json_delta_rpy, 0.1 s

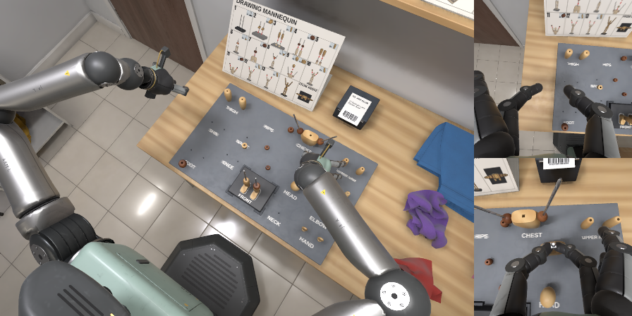R 673 -150 110, 58 3 -81, 4 -100 -1, 0, tips 0 -9 144, 23 78 145, 0 8 146, -23 87 141. L 595 341 264, 50 0 -87, -1 -100 0, 34, tips 0 27 145, 23 -102 129, 0 -25 147, -23 -103 129. Base. Camera 304 -163 1049, 22 25 -94, 55 -83 -9

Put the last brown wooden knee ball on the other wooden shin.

{"right": {"position": {"x": 0.1, "y": 0.6, "z": -2.0}}}
